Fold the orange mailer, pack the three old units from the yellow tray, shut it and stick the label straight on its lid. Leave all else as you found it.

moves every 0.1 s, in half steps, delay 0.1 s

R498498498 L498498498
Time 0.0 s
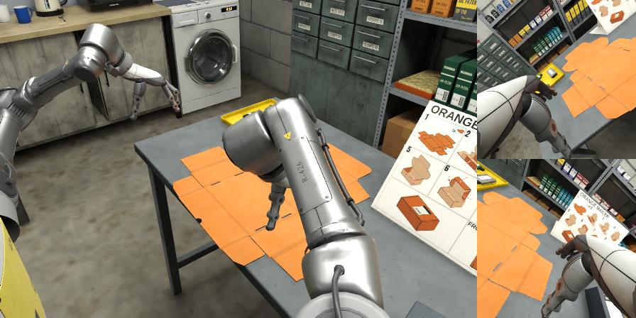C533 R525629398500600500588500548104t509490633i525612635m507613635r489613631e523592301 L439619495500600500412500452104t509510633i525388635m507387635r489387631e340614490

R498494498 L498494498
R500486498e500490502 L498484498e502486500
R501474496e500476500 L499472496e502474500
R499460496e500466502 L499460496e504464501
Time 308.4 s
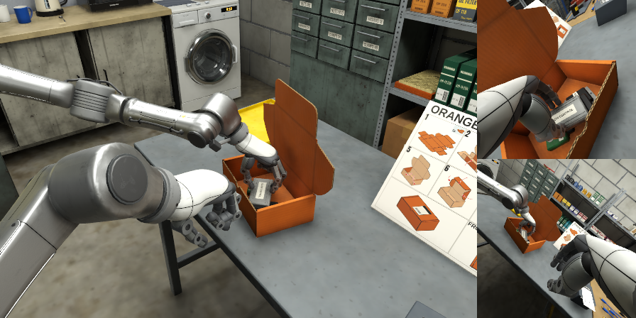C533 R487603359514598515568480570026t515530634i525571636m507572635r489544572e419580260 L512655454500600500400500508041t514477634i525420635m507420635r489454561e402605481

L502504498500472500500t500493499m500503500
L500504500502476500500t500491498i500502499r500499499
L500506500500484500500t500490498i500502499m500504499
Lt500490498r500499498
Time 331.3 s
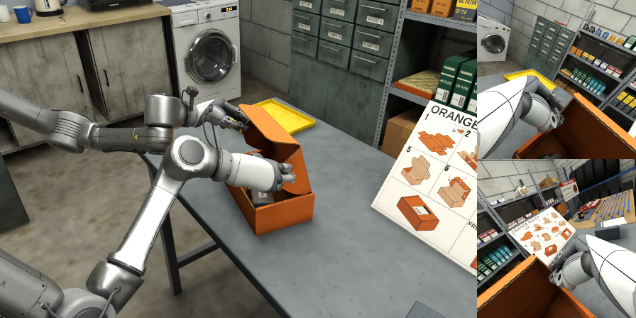C533 R521625426552548571580499441001t517542634i525560637m507558635r489546560e425645343 L500625477587547485483501402003t517459634i526437637m507442635r489453560e374634487

R479548491516488490500t502520492 L477548491494512483500t499482493e447542493
R485544490511488493500t502521492 L480542495496514487500t500481493i497515494e452534495
R489534490508490497500t502523491 L488534496497512492500t500481492i497517493e465520501
R493522493504492499500t502524491m500495498 L494520497497508495500t500481492e481506505
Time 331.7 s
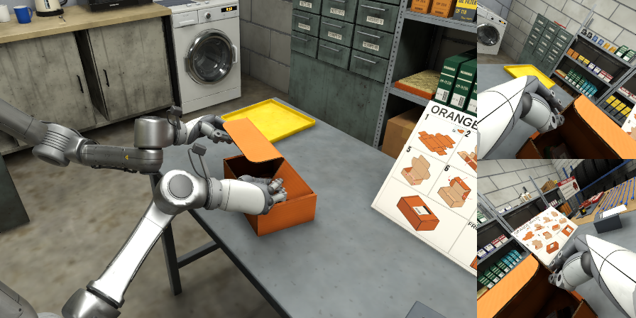C533 R517633424552536577583499445003t517539635i525559637m507558635r489546560e417650337 L496633476591536479477501403003t517460634i525440636m507442635r489453560e364641486

Rt502525491 L497512495498506498500t500479492i497514494
Rt502525491 L501504496t500478492m500507497
Rt502525490i497481492 Lt500478492
Rt502525490m500496498 Lt500478492
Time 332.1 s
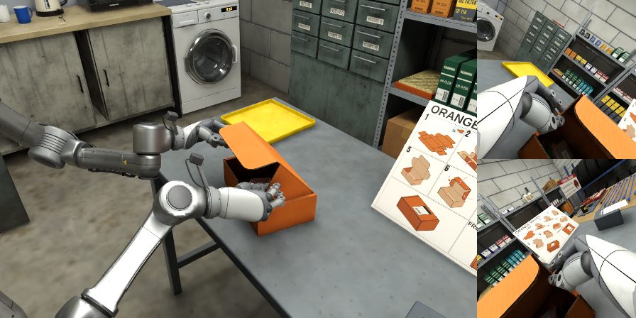C533 R516634423551534579584499446004t516538635i525559637m507558635r489546560e415650336 L495635476591534477476500403004t517462634i526441636m507442635r489453560e363641486

Rt502526490 Lt500488497i498507498m499503499
Rt503527490i493481492m500499499 L499500496t500499500i500499500m499500500
Rt503527490 L497502495t500501500m500499500
Rt503527490m499500500 L497502495i500499500
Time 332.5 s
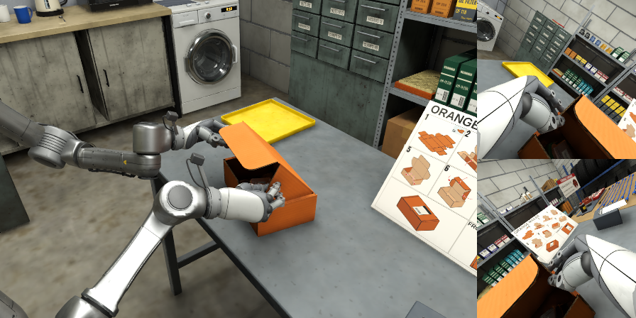C533 R516635423551535578584501445004t516537635i529557637m507556634r489546560e415650336 L495635476591534477476500403005t516462635i526440636m507442635r489453560e363641486

Rt504527490m499493496 L497500495m500499500
L493498495t500501500i500499500m500498500
L484496496t499504499i500495499m500494500
Rt505527490i491481492m499495498 L474490498t499507499i500490499m500491500r500502505
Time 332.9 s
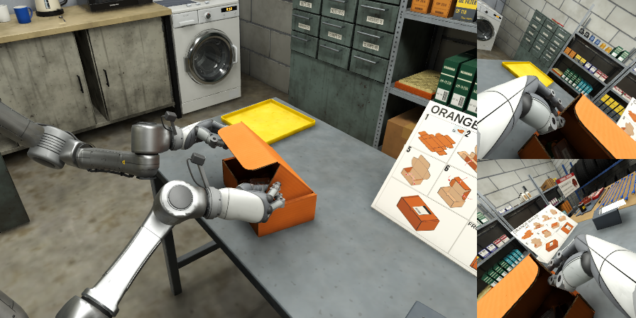C533 R516635423551535578584501445003t516537635i530557636m507555633r489546560e416650336 L493635475591534476475500403009t516465635i526438636m507440635r489453560e361642487

L463484503t499506499i500490499
L452480510i499496500r500501506e469506520
Ri498484494 L444478512i499501501m500499501r500501506e462504525
L443476516t501494499e460504525
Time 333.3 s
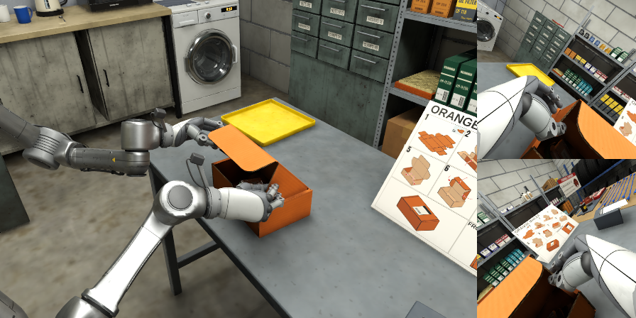C533 R516635423551535579584500446000t516538635i523555636m506554633r489546560e416650336 L487632475591534476474500403030t514476634i526429635m507432635r489455566e356643489

L452480512t501495500i500502500r500501503e467502520
Rt504525491i493485493 L465484507
L477490503t500497501r500501501
R498498500500498498500 L490496501
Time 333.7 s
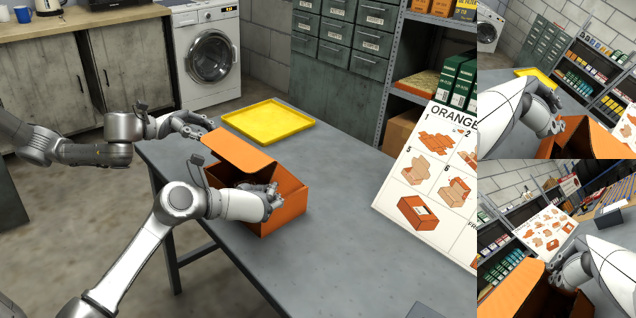C533 R516635423550535579584501446000t516538635i529552635m506552632r489546560e416650336 L476628478591534476474500403022t515469634i526431635m507432636r489456571e348644493

Rt505527490i492486493m500500499
hold
R498500500
Ri496487494m500499500 L498492500499498504500t500503500i500497500m500497500
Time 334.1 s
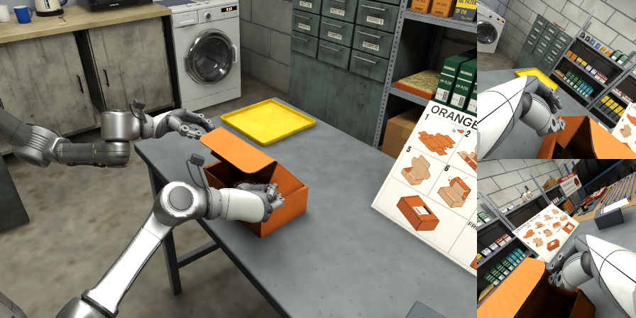C533 R516635423550535579585500447000t516538635i524553635m506552632r489546560e416650336 L476628479591534476474500403020t516468635i526431635m507432636r489457571e348644493

L500484502501496508500t499506500i500493500m500493500
L502472502504494517500t499509500i500491500m500490500
Rt504525490i502488495 L503462505504492527500t498510500i500490500m500489500e561470512
L503452505506490533500t498510500i500490500m500490500e575460510
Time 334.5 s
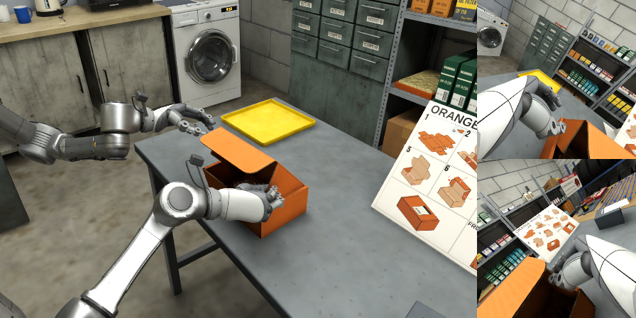C533 R516635423550535579585500447000t517539635i519554635m506553633r489546560e416650336 L476624479588543479478499403036t514475635i526423635m507423636r489457571e352643494

Rt503525490i502487495 L503448505507488535500t498511499i500489500m500490500e584454504
Rt503524491i499485494m500497499 L504448503507490535500t498511499i500489500m500490500e583450499
Rt503524490 L506454501508494533500t498511500i500489500m500489500
Rt503524491i496484493 L511462495508502531500t498511500i500490500m500489500
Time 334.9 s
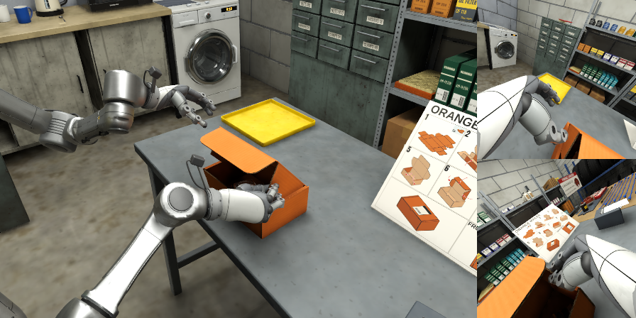C533 R516635423550535579585500447000t517540635i525555636m506554633r489546560e416650336 L476615481576564488485499401064t512489634i526409636m507409636r489457571e368634495

Rt503524490i496485493 L517474492508514527500t498510500i500490500m500489500
Rt503524490 L522484487509522523500t499508500i500492500m500492500
Rt503524491 L524490485509526521500
Rt502524491i500486494 L525492483507528521500
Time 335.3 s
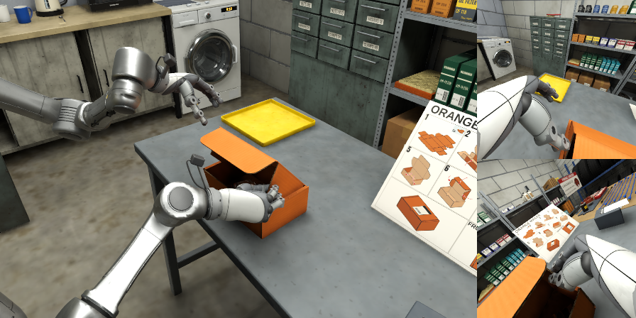C533 R516635423550535579585500447000t517540635i521555636m506554633r489546560e416650336 L480611479560578485474502403089t510501634i526397636m507397636r489457571e379624495

Rt502524490 L525492481507530521500e528458516
Rt502524491 L525494481507530521500
Rt502524491i498485494 L525494483507530521500
Rt501524491 L526494483507530521500
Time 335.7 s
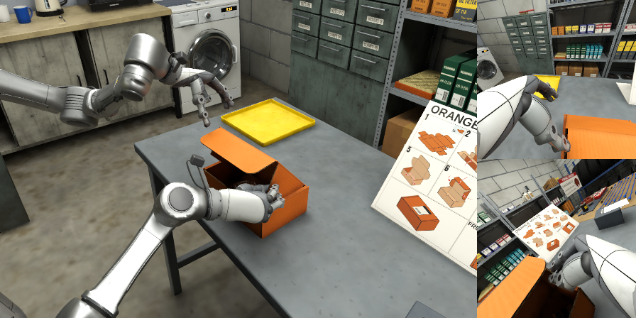C533 R516635423550535579585500447000t517540635i524555636m506554633r489546560e416650336 L485611474543588479453501412090t510502634i526396636m507396636r489457571e386616498

Rt501524490i496485493 L527492481507530521500
Rt502525490m500498499 L527492479507530521500
Rt502525490 L525492481507530521500
Rt502525490 L525492481507528519500
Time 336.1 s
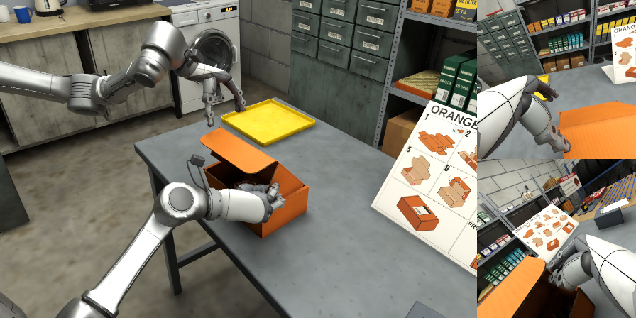C533 R516635423550535579585500447000t517540635i527554636m506553633r489546560e416650336 L491610470519595476433495426090t510502634i526396636m507396636r489457571e394604497

Rt502525490 L527494481505528519500
Rt502524490i494484493 L527494479505530521500
Rt502524490 L525494479507530521500
Rt502524490 L525494479507530519500
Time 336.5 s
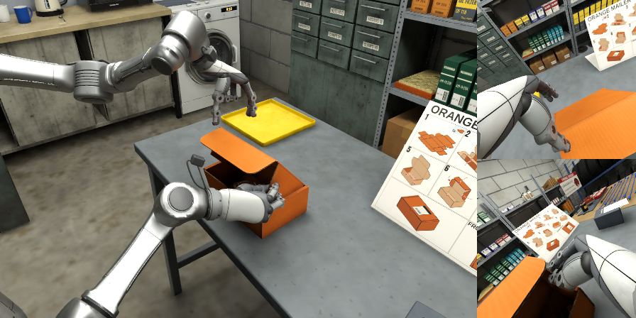C533 R516635423550535579585500447000t517540635i528554636m506553633r489546560e416650336 L496609466501598478421488440090t510502634i526396636m507396636r489457571e400597495

Rt502525491 L527494479507528519500
Rt502525491m500499500 L526496475507528519500e535438468
Rt502525491 L524500473508526517500e535432468
Rt502525490 L525510467506520513500e532446458
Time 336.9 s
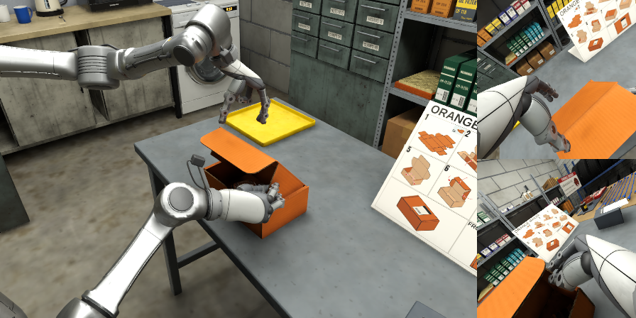C533 R516635423550535579585501447000t517539635i528554636m506553633r489546560e416650336 L501609461482597486412478457090t510502634i526396636m507396636r489457571e408584489

Rt503525490 L527526453503514508500e528470443
Rt503525490 L521532450501508504500
Rt503525490i493484492 L516528458
Rt503525490 L508520473
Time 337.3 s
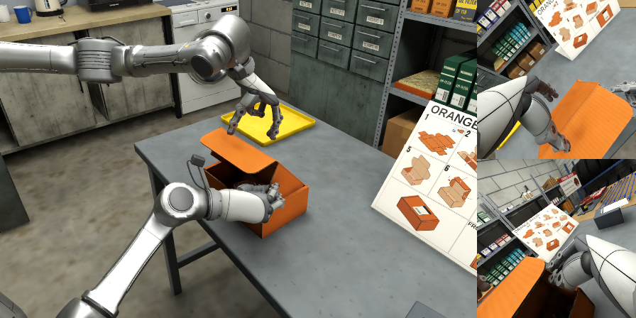C533 R516635423550535579585501447000t517539635i527554636m506553633r489546560e415650336 L507615451474596490411472465090t510502634i526396636m507396636r489457571e414577476

Rt503525490
Rt503525490i496484493
Rt502525490m500498499
Rt502525490
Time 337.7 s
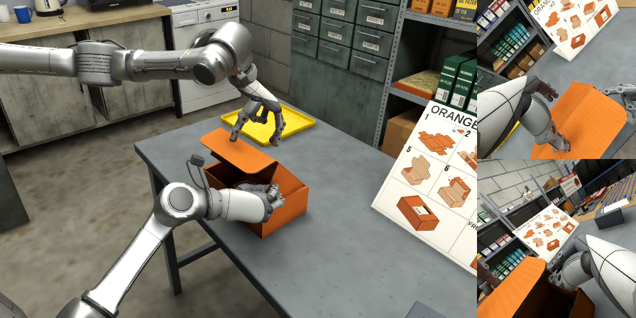C533 R516635423550535579585500447000t517540635i525555636m506554634r489546560e415650336 L508617450475596490410473465090t510502634i526396636m507396636r489457571e414577475

Rt502525490 L494498499500496500500
Rt502525490 L490498499500492500500
Rt502525490 L484498496500486500500
Rt502525490 L479498493500478500500
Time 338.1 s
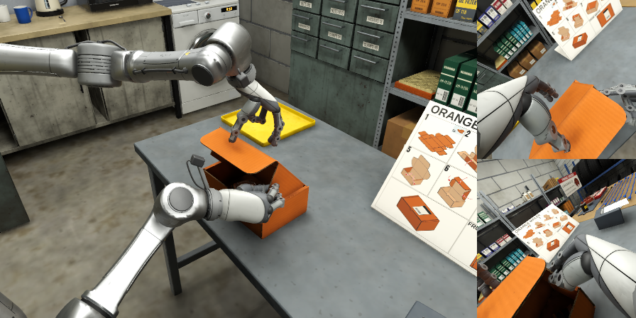C533 R516635423550535579585500447000t517540635i526555636m507554634r489546560e415650336 L507616449475596489412473461090t510502634i526396636m507396636r489457571e414578475

Rt502525490 L475498491500474500500
Rt502525490 L473498490500472500500e497508504
Rt502525490 L477498493500474500500e499500506
Rt502525490 L482500496500482500500e499496506
